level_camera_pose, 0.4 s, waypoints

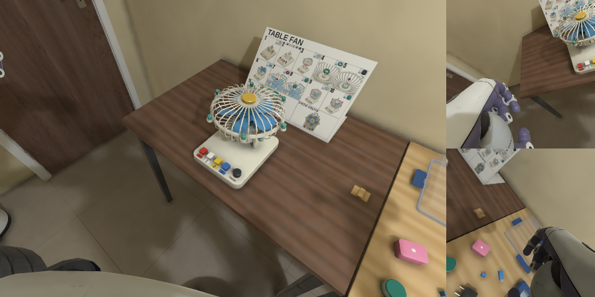R 498 326 13, 0 100 0, 29 0 96, 35, tips 15 12 111, 15 81 112, 7 43 74, -10 40 66, -21 39 60. L -364 203 274, 0 100 0, -29 0 -96, 14, tips 17 -26 106, 17 -68 108, 6 -43 74, -10 -40 66, -21 -39 60. Base. Head 17 50. Camera 630, 0 77 64, 100 0 0
R624582253500600500529500596035t500500500i500500500m500500500r500500500l500500500 L409551318500600500471500404014t500500500i500500500m500500500r500500500l500500500 B500500500 E500500

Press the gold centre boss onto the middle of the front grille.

done
